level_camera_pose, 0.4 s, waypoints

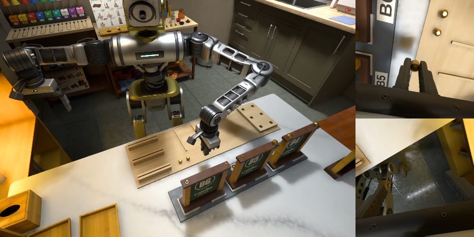R -495 479 533, 0 100 0, -99 0 -16, 110. L 108 657 460, 0 100 0, -41 0 91, 16. Base. Camera 1512, -1 71 71, 100 1 0
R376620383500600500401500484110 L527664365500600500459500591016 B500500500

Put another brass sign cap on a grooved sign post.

L543635349500600500459500591000
